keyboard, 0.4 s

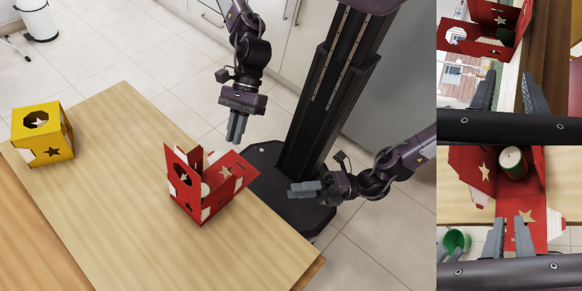R 67 614 495, -18 78 -60, -73 31 61, 12. L 228 707 404, -99 3 -10, 2 99 11, 32. Base. Camera 1495, 4 79 61, 100 -5 0

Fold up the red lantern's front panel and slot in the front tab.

R> a27 f17 w53 i2 q5 l15 L> a21 f10 w54 k3 e1 j1
